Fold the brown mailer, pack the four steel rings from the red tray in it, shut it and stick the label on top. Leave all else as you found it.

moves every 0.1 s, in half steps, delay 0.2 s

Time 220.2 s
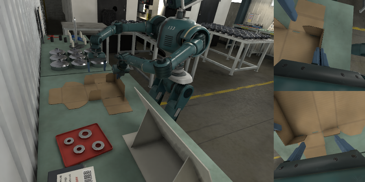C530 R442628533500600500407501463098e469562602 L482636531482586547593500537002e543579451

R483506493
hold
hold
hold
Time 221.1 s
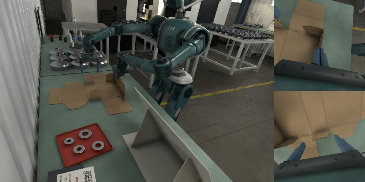C530 R432630529500600500407500463098e470563593 L482636531481586547593500537002e543580451

hold
R496538495
R497570494
R500572496
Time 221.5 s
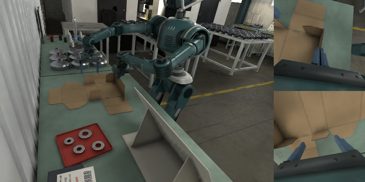C530 R432631529500600500407500463098e470563593 L482636531481586547593500537002e543580451

R503550499
R507526504
R515510506
R522492509
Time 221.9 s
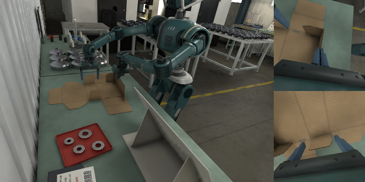C530 R433644529500600500407500463098e472570590 L482636531482586547593500537002e543579451

R528478515500498500500e490480540
R538478518e490478540
R543482518
R545488517
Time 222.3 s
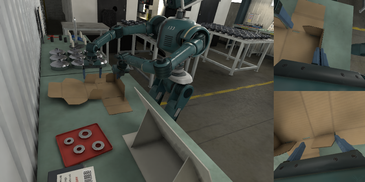C530 R437640531498600499407498463100e471568596 L482636531482586547593499537002e543579451

R549492519
R551498520505498487500
R551502522507498483500
R553510523509500478500
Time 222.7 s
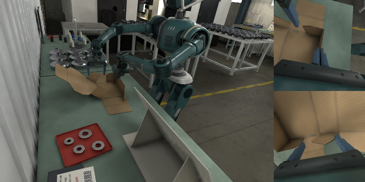C530 R443635533496600498407495463100e469564604 L482636531482586547593499537002e543580451

R553516523511500474500
R551526522
R549536523507498486500
R535536519
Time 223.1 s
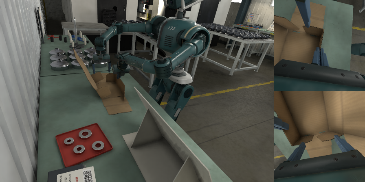C530 R453631537504600501407504463098e469563608 L482636531482586547593500537002e543580451

R519532512505498491500
R503530506501498498500e501504503 L495522497498500499500
R496532503499500506500
R495530502501500503500
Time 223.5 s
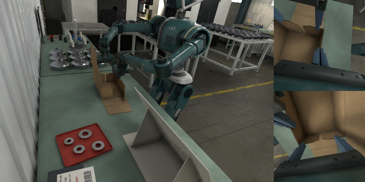C530 R459632539504600501407504462098e470564611 L482636531481586547593500537002e543580451

hold
hold
L495516497497500501514
L495512497
hold
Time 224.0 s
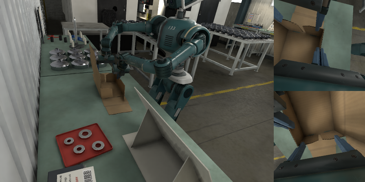C530 R458633539499600499407498462098e470563612 L482636531482586547593500537002e543579451

L496492498
L506460480
L513430457498500499500
L525446434488500494500
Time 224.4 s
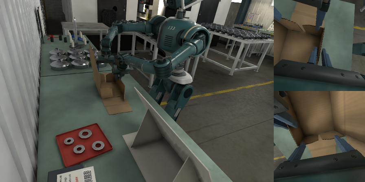C530 R458633539499600499407498462098e470563612 L482637531481587546593500537016e543580451

R498528504503500495500 L535480419475500487500
L541498413469500486500e518458473
L542502411467500485500e520458474
L540502410467498485500e521464477
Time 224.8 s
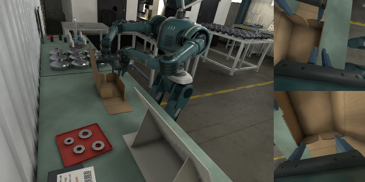C530 R458633539499600499407498462098e470563612 L487626518485591538593500537016e548572443

L540502410467498485500e523466478
L542506411467500485500
L543514414469500486500
L542536425480500492500
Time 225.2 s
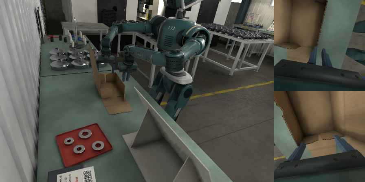C530 R458633539499600499407498462098e470563612 L497626500493599515593500538016e553563438

L537558442491500495500
L523568469
L502564492501500498512
L476542494
